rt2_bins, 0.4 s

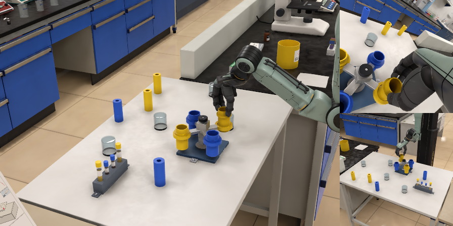R 432 125 981, 0 0 -100, 94 -34 0, 34, tips 18 29 148, 31 82 150, 8 83 150, -13 51 67. Base. Camera -585 1250 1755, 68 -58 -46, -66 -75 -3

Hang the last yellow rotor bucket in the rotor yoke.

0 128 129 103 128 128 128 212 129 129 127 128 128 128 128 128 128 128 128 128 128 128 128
